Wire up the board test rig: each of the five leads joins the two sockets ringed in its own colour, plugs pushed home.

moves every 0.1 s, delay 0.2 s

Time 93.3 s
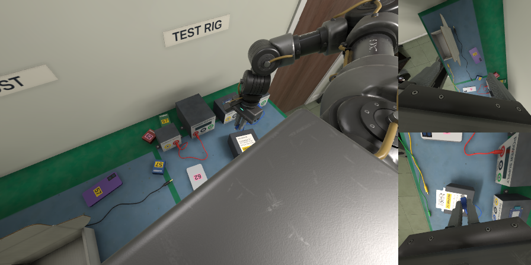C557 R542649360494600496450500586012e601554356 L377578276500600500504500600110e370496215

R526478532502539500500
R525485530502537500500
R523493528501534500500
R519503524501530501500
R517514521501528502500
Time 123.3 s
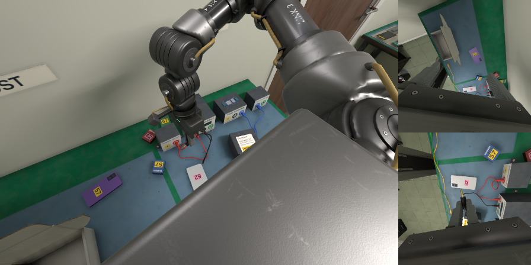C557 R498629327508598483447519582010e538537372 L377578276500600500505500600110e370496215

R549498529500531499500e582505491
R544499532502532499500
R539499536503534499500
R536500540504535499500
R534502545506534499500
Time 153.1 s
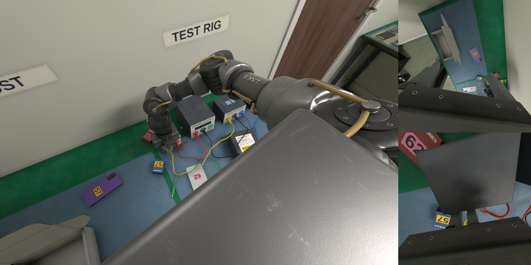C556 R464688351501600497588500548011e514589361 L377578276500600501505499600110e369496216

R500500502
hold
hold
R501500501501501501500
R501500500
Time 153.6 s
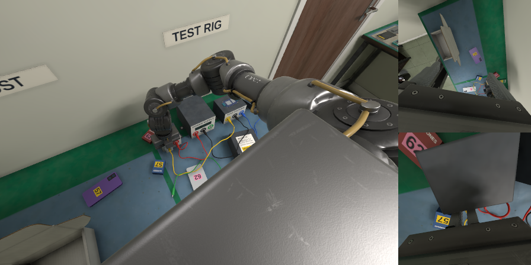C556 R464688350501600498588500548011e516589361 L377578276500600500504500600110e370496216

R502500500501500500500
R502499500501500500500
hold
hold
hold
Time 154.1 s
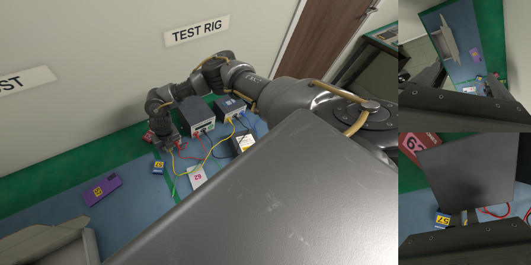C557 R465688349500600499588501548011e517589360 L378578276500600500505500600110e370496215

R501500500500500500500
hold
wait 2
R501500500500500500512
hold
hold
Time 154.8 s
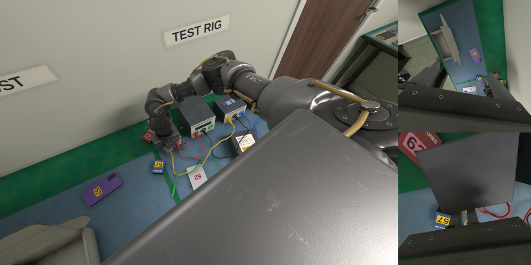C557 R464688349500600499588501548011e517589361 L378578276500600500505500600110e370496215

hold
hold
hold
R501494498
R503482493
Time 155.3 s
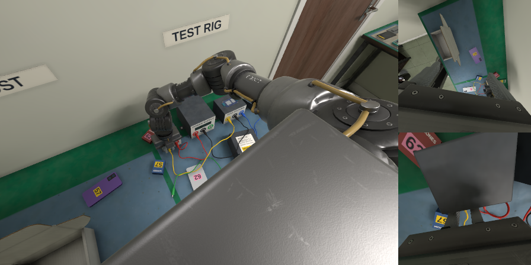C557 R464688350500600499588501548023e517589361 L377578276500600500504500600110e370496215

R505473488500498500500
R506473483500490500500
R506479480499481500500
R505486479499473500500
R504493479498467500503e495492501
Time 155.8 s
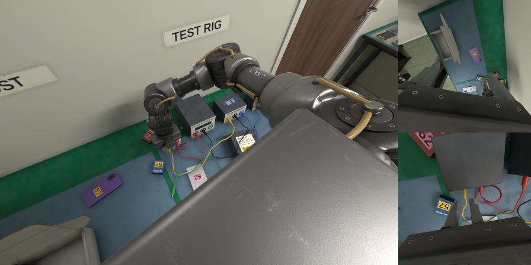C557 R467677343499600499580501560023e519584364 L377578276500600500504500600110e370496215

R503497479497463501500e494494500
R503499479497459502500e495495500
R504500478497456502500e494496499
R503500477497454503503e493498498
R503501477497453504500e493498498
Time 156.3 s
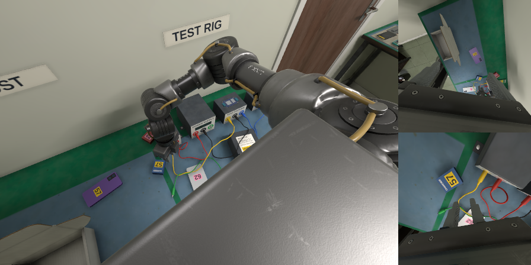C557 R469675331499600494522506597026e516581364 L377578276500600500504500600110e370496215

R503501477497453504500e492497498
R503501477497453505500
R504501477497453505504
R504501476497453506500
R503501476497454506500
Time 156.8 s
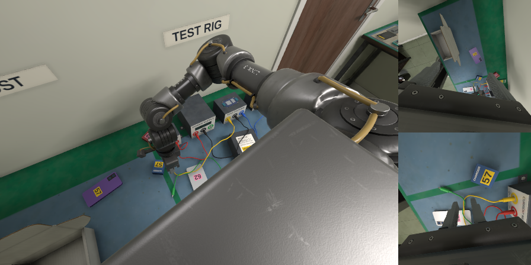C557 R471676318499599488433508574033e513580363 L377578276500600500505500600110e370496215

R503502476498457507500e490499496
R503503476498462506500
R503507479498469505500
R502512484499479504500
R502518490499489502500
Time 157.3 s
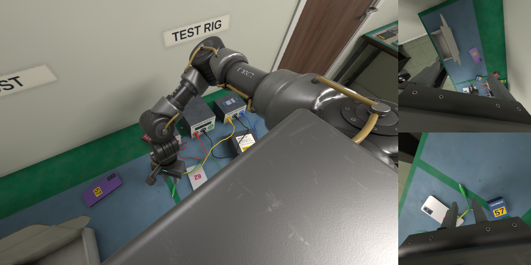C556 R472678306498599483401501515033e508581360 L378578276500600500505500600110e370496215

R502518495
R501511499
hold
hold
hold
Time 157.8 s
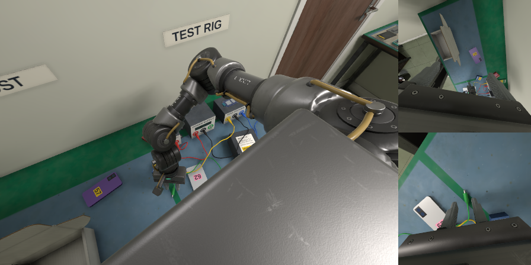C557 R472684304499598482400500509033e507586358 L377578276500600500504500600110e370496215

hold
R499506500498500501496
R498514500495500501490
R498520499494499500500
R499521499494499500500
R500518499
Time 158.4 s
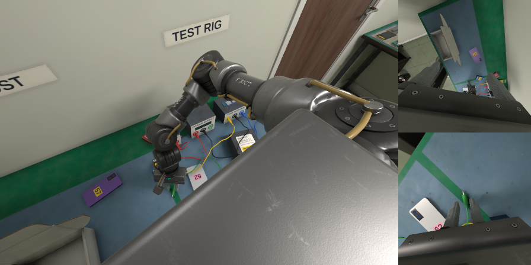C557 R472689304498597477400500508023e510589358 L377578276500600500505500600110e370496215

R500513500
R500507499
hold
hold
R500499500500500501477
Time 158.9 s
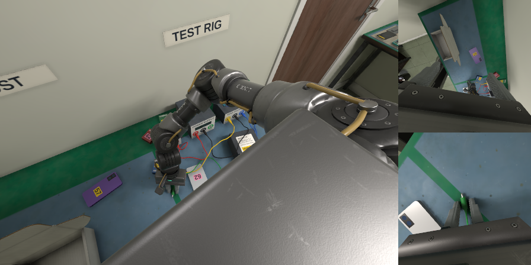C557 R472695304498597474400500508023e511594356 L377578276500600500504500600110e370496215

hold
R500500500500500500500
hold
hold
hold
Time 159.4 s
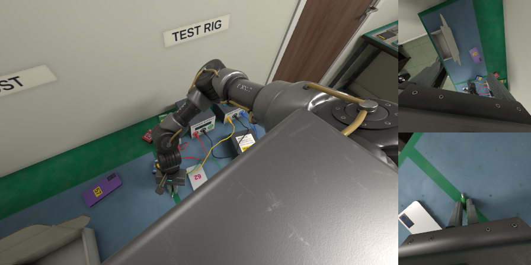C557 R471695304498597474400500508011e511594356 L377578276500600500504500600110e370496215

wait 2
R501485501e498488505
R502470503500501500500e500477511
R505461512502505499500
R511463522504512498500
R518470532505521496500
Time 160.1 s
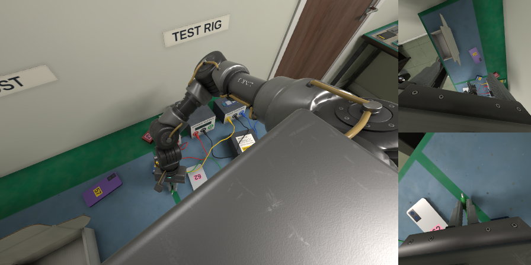C557 R473685306497597475401500511011e512586360 L378578276500600500504500600110e370496215

R525481538506529495500
R529489540506536495500
R530495538507540496500e538491512
R530497537507543497500e539492510
R529499535506543499500e539495506
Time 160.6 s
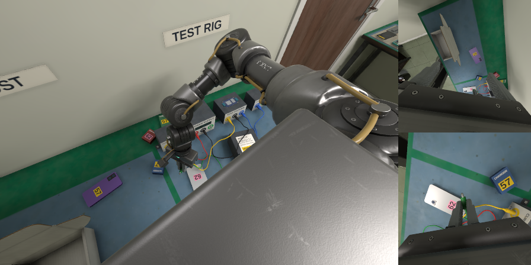C557 R485675325494599488421503562011e530577368 L377578276500600500505500600110e370496215

R529501533506544500500e540497505
R530502532506544501500
R529502532505544502500
R528501531504545504500
R529503530504545505500
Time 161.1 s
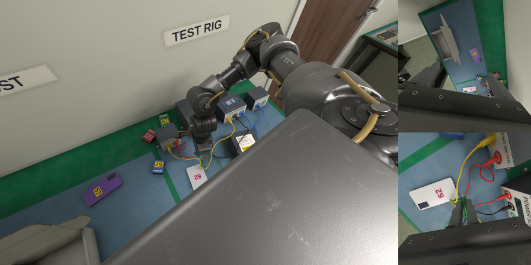C557 R500675342491599505490494599011e551575370 L377578276500600500505500600110e370496215

R529504529503545507500e541498494
R529504529502544508500
R529505529501543508500
R527508527501539508500
R522511525500533507500
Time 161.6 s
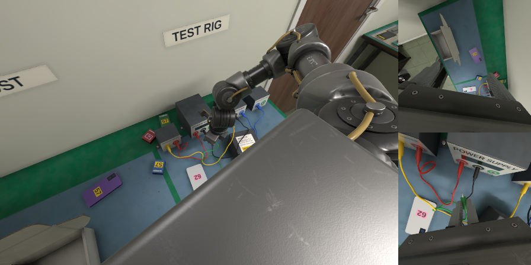C557 R516677358489598518566494575011e573575367 L377578276500600500504500600110e370496215

R511519523500521505500
R500524521500510503500
R492520521e488508502
R489511520
R492504513
